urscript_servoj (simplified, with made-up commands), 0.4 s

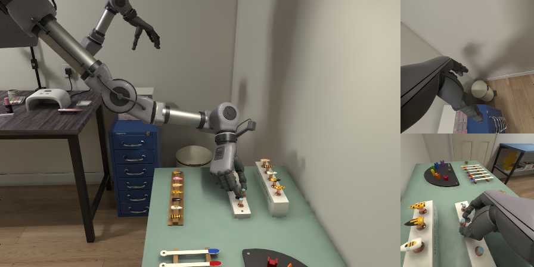R joints 32 19 42 -24 -86 156, 489 -600 834, 31 -39 -87, -88 -47 -10, 10, tips 15 29 124, 22 64 126, 5 44 74, -11 40 66, -27 38 59. L joints 32 18 117 -161 111 -171, 523 215 1115, 0 0 -100, -100 0 0, 96, tips 15 12 123, 26 -105 124, 5 -106 125, -16 -106 122, -40 -102 103. Torso joints 592. Base. Camera 36 -1140 1331, 46 78 -42, 87 -50 2
right: servoj([0.5513, 0.3262, 0.7298, -0.4212, -1.5022, 2.7168])
right: rq_move(228)
right: set_thumb([0.015, 0.029, 0.124])
right: set_index([0.022, 0.064, 0.126])
right: set_middle([0.005, 0.044, 0.074])
right: set_ring([-0.011, 0.040, 0.066])
right: set_little([-0.027, 0.038, 0.059])
left: servoj([0.5527, 0.3054, 2.0489, -2.8155, 1.9332, -2.9931])
left: rq_move(0)
left: set_thumb([0.015, 0.012, 0.123])
left: set_index([0.026, -0.105, 0.124])
left: set_middle([0.005, -0.106, 0.125])
left: set_ring([-0.016, -0.106, 0.122])
left: set_little([-0.040, -0.102, 0.103])
set_torso([0.592])
set_base([0.000, 0.000, 0.0000])

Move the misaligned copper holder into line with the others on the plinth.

right: rq_move(255)
right: set_thumb([0.015, 0.037, 0.124])
right: set_index([0.022, 0.053, 0.126])
